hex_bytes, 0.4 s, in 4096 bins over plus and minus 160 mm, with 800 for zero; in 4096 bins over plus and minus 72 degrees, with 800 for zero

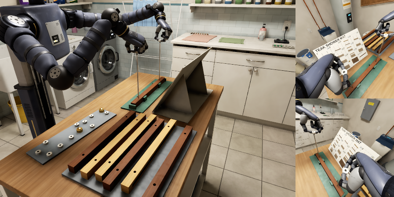R -54 269 999, -2 92 39, 100 0 6, 7, tips 18 30 106, 18 61 108, 6 44 65, -10 42 58, -21 41 53. L 69 270 1244, -28 92 -26, -69 0 73, 6, tips 18 -31 107, 18 -61 108, 6 -45 62, -10 -42 56, -22 -42 51. Base. Camera 550, -1 46 89, 100 1 0

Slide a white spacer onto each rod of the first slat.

7D87F2853800800800F4F8008008008008008008008008008008008008008008007D77FF853800800800FFF800800800800800800800800800800800800800800800800800800
